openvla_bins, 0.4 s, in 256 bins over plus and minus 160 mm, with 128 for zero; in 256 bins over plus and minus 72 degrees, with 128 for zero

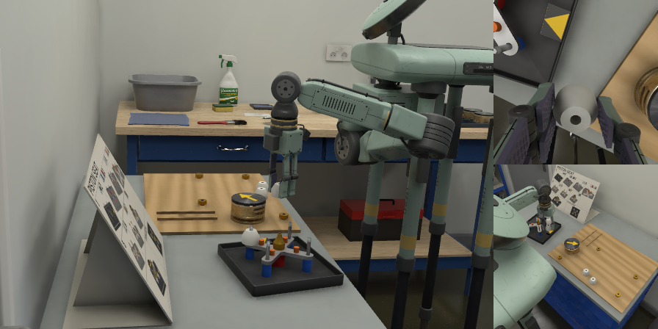R 80 55 1469, -5 96 26, -65 -23 72, 38. Base. Camera 1415, 5 -97 -25

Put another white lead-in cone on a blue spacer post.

137 140 65 129 116 125 60 128 128 128
